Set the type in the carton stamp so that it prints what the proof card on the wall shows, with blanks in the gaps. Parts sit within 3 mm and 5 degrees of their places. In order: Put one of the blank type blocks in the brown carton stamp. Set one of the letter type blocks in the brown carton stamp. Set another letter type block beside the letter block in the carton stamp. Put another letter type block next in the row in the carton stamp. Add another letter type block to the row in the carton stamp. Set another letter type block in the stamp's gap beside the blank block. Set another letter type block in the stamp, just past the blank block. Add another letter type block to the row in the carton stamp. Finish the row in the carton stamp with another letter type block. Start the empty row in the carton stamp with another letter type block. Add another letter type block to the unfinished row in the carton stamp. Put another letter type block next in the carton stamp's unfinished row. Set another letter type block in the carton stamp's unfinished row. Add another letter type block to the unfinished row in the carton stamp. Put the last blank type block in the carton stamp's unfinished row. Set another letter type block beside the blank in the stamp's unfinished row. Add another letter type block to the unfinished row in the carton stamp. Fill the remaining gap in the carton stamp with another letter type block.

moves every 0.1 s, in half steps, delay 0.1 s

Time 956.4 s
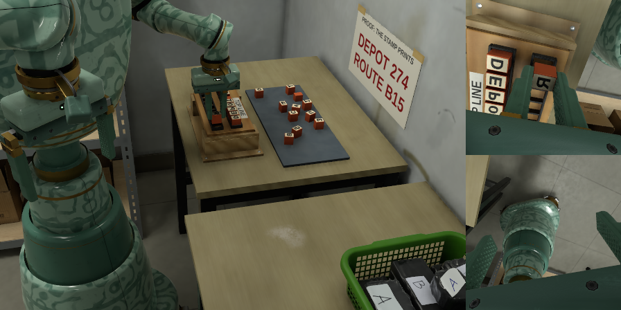C536 R450600381499600500435500424110e383539354 L494662520503600500403503478023e442608571

L500520500
L499514499
hold
hold
L497500500500500500511
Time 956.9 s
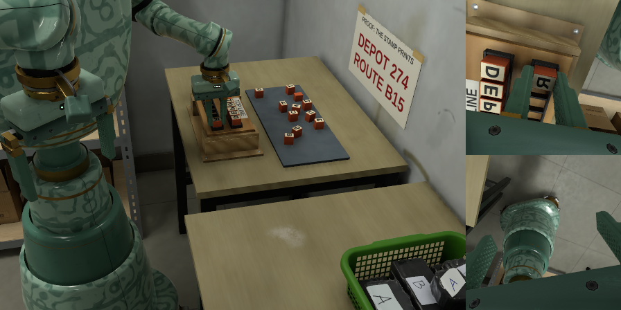C536 R450600381499600500435500424110e383539354 L495666520504600500403504478023e441608571

hold
hold
L500500500
L501496501
L501476501
L503458503e502498504
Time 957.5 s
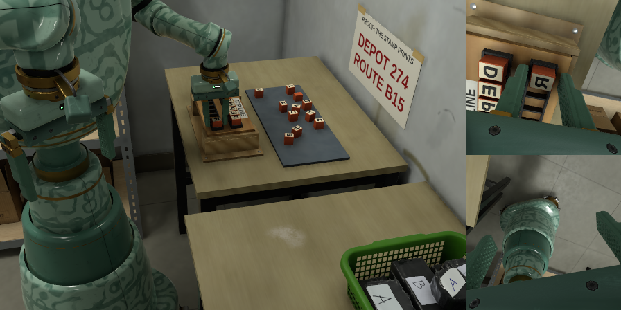C536 R450600381499600500435500424110e383539354 L494666520504600500403504478034e441608571

L506464514
L514482532
L529494566500500503500
L541500597e500462541
L550500613e497462538
